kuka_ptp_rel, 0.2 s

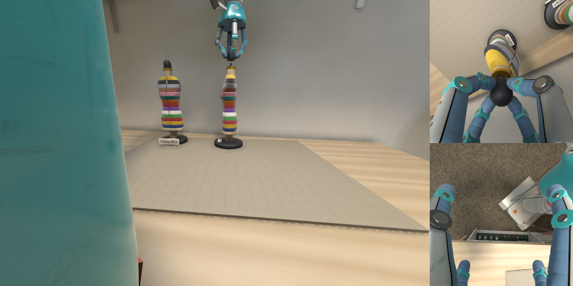R joints 134 64 -90 100 -36 115 153, 312 -221 369, -28 -20 -94, -9 98 -19, 126, tips 0 -73 123, 72 0 123, 0 72 123, -72 0 123. L joints 136 77 -130 66 -53 96 154, 479 491 316, -1 -1 -100, -87 49 0, 22, tips 0 18 122, 18 0 122, 0 -18 122, -18 0 122. Torso joints 375. Base. Head 56 18. Camera 130 77 190, 54 78 -31, 82 -57 0

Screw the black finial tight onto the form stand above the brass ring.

L: PTP_REL {A1 -0.12, A2 0.60, A3 -0.09, A4 1.30, A5 -0.26, A6 -0.82, A7 0.49}
L: GRIP(7.3)
